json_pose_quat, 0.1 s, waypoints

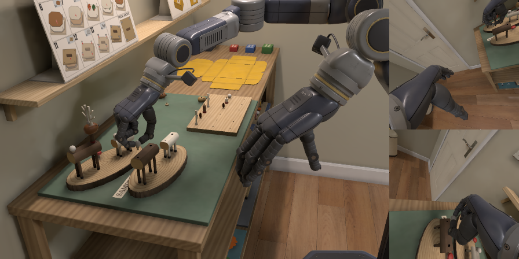R 657 138 136, 5 5 -100, 76 65 7, 2, tips 18 34 106, 19 58 108, 6 44 66, -10 41 59, -21 41 53. L 374 381 233, 0 0 -100, -99 -17 0, 96, tips 15 12 123, 21 -106 124, 4 -106 125, -13 -107 122, -28 -104 102. Base. Camera 475 897 565, 5 -89 -45, -100 -4 -3
{"right": {"position": [0.657, 0.138, 0.136], "rotation": [0.013, 0.418, 0.908, 0.033], "gripper": 0.002, "thumb": [0.018, 0.034, 0.106], "index": [0.019, 0.058, 0.108], "middle": [0.006, 0.044, 0.066], "ring": [-0.010, 0.041, 0.059], "little": [-0.021, 0.041, 0.053]}, "left": {"position": [0.374, 0.381, 0.233], "rotation": [0.002, 0.764, -0.645, 0.001], "gripper": 0.096, "thumb": [0.015, 0.012, 0.123], "index": [0.021, -0.106, 0.124], "middle": [0.004, -0.106, 0.125], "ring": [-0.013, -0.107, 0.122], "little": [-0.028, -0.104, 0.102]}, "base": [0.000, 0.000, 0.000]}

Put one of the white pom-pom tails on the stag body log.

{"right": {"position": [0.659, 0.139, 0.124], "rotation": [0.016, 0.418, 0.907, 0.038], "gripper": 0.000, "thumb": [0.018, 0.036, 0.105], "index": [0.019, 0.055, 0.107], "little": [-0.021, 0.040, 0.054]}, "left": {"position": [0.374, 0.380, 0.234], "rotation": [0.002, 0.764, -0.645, 0.000]}}
